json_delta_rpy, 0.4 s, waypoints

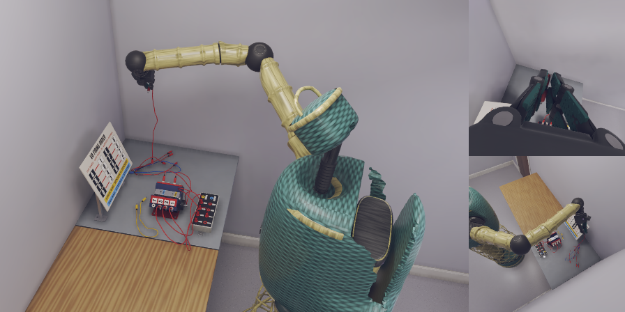R 896 -478 563, 15 -62 -77, -98 -21 -1, 10. Base. Camera 56 934 1534, 21 -73 -65, -94 -34 8

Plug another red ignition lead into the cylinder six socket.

{"arm": {"position": {"x": -107.0, "y": -58.8, "z": -12.4}, "rotation": {"roll": 0.0, "pitch": 0.2, "yaw": -0.2}, "grip": 0.00}, "base": {"forward": 0.0, "left": 0.1, "turn_left": 0.0}}
